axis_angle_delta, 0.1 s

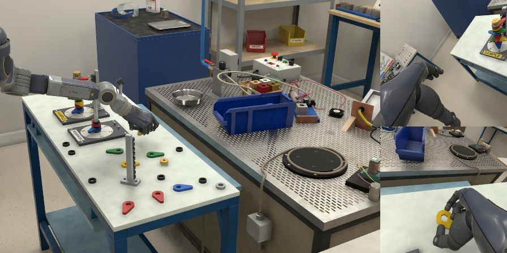R 489 -618 38, 40 -6 -91, -16 -99 0, 19, tips 17 23 106, 17 69 108, 6 43 69, -9 40 61, -21 40 55. L 492 -51 342, 0 0 -100, -100 0 0, 96, tips 15 12 123, 21 -106 124, 4 -106 125, -13 -107 122, -28 -104 102. Base. Camera -1335 -691 886, 91 -5 -41, -5 -100 2

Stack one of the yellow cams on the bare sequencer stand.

right position: 0.7 2.3 4.2; rotation: 0.01 0.01 1.00 7.4; gripper: 1.5; thumb: 0.0 0.2 -0.1; index: 0.1 -0.5 -0.2; middle: 0.0 0.0 -0.3; ring: -0.1 0.0 -0.2; little: 0.0 0.0 -0.2
left position: 0.0 0.0 0.0; rotation: -0.78 -0.62 0.02 0.1
base: 0.0 0.0 0.0
